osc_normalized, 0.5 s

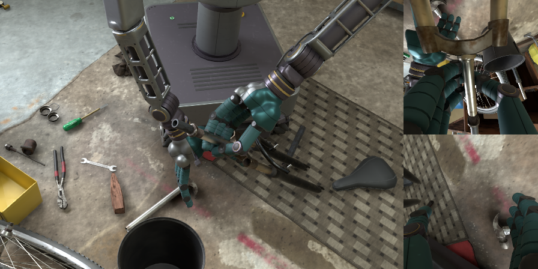R 530 -114 119, 27 47 -84, 19 -88 -43, 202, tips 0 -120 232, 37 117 234, 0 116 234, -37 117 235. L 611 -146 401, 17 -65 -74, 98 15 10, 0, tips 0 10 231, 37 -6 235, 0 -12 235, -37 -1 232. Camera 1372 -420 1402, -62 18 -76, 20 98 7

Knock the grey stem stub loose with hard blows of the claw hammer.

[-0.016, -0.006, -0.078, 0.000, 0.000, 0.000, -1.00, 0.000, 0.000, 0.000, 0.000, 0.000, 0.000, 0.000, 0.000, 0.000, 0.000, 0.000, 0.000, 0.000, 0.001, 0.000, 0.000, 0.000, 0.000, 1.00, 0.000, 0.000, 0.000, 0.000, 0.000, 0.000, 0.000, 0.000, 0.000, 0.000, 0.000, 0.000]
